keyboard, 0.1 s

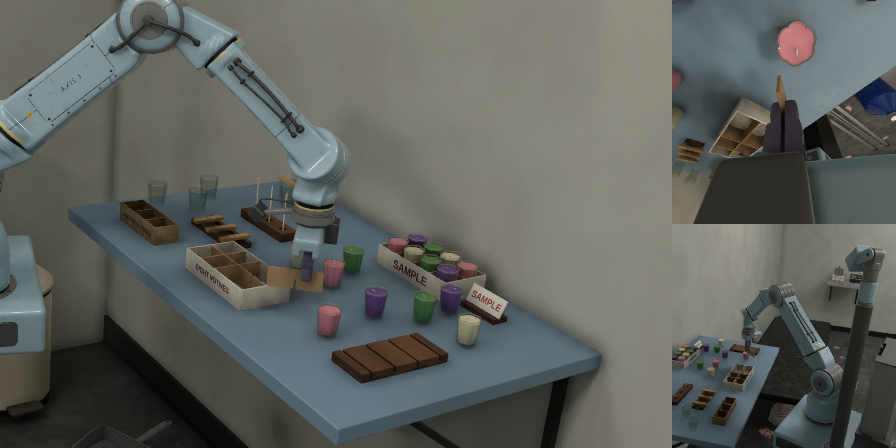R 31 709 1658, 0 100 0, -8 0 -100, 2. Base. Camera 806, 4 35 94, 99 -11 0

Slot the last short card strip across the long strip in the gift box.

> a8 w12 q4 x2
